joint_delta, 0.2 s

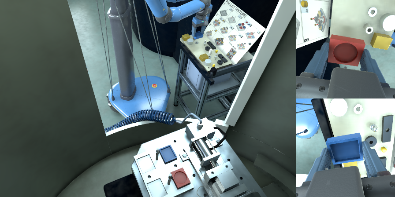R joints -51 21 70 0 -91 -78, 382 159 289, 1 0 -100, 78 63 0, 61. L joints 19 -5 102 0 -98 -70, 390 322 289, 0 0 -100, -78 -63 0, 62. Torso joints 806. Base. Camera 426 -1253 1252, -18 61 -78, 96 27 0

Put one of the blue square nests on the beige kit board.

R501504469500527500488 L500499475500525500487 B500500500
